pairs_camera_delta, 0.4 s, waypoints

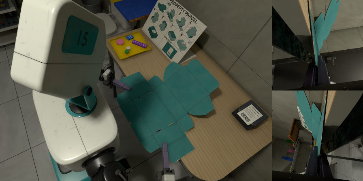R 144 280 882, 2 -85 53, -5 53 85, 3. L -45 -8 1051, 86 45 -23, 5 -53 -85, 3. Base. Camera 891, 5 -53 -85

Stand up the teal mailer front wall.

R: position x=-1 y=-1 z=+0 rotation rx=+0.0 ry=-0.3 rz=-0.4 grip=+23 | L: position x=+0 y=+2 z=+0 rotation rx=+0.3 ry=-0.1 rz=+0.6 grip=+23 | base forward=+0 left=+0 turn_left=+0.0
